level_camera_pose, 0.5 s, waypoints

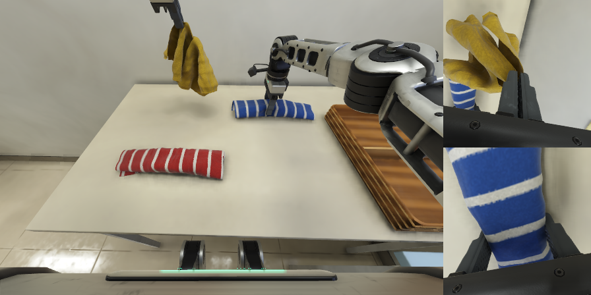R 189 371 508, 0 100 0, 3 0 100, 60. L -111 94 493, 2 82 57, 2 -57 82, 2. Base. Head 0 52. Camera 400, 0 78 62, 100 0 0
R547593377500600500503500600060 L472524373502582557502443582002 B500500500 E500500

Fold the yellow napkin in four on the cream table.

R547593377500600500503500600075 L472524373502582557502443582000
